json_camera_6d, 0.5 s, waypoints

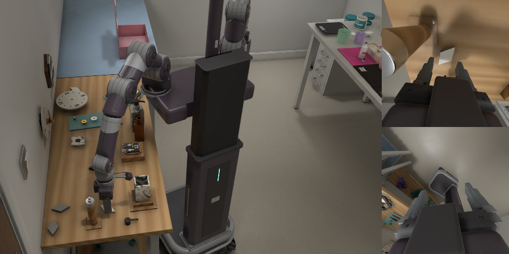R 239 -382 2111, -4 76 64, 97 18 -15, 94. L -325 299 1615, -4 76 65, -8 -65 75, 56. Base. Camera 1336, 5 -76 -64
{"right": {"position": [0.239, -0.382, 2.111], "rotation": [0.231, -0.620, 0.750, 0.972, 0.182, -0.149], "gripper": 0.094}, "left": {"position": [-0.325, 0.299, 1.615], "rotation": [-0.996, 0.021, -0.088, -0.080, -0.653, 0.753], "gripper": 0.056}, "base": [0.000, 0.000, 0.000]}

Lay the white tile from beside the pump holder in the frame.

{"right": {"position": [0.239, -0.382, 2.111], "rotation": [0.231, -0.620, 0.750, 0.972, 0.182, -0.149], "gripper": 0.094}, "left": {"position": [-0.328, 0.320, 1.633], "rotation": [-0.995, 0.026, -0.094, -0.089, -0.653, 0.752], "gripper": 0.056}, "base": [0.000, 0.000, 0.000]}
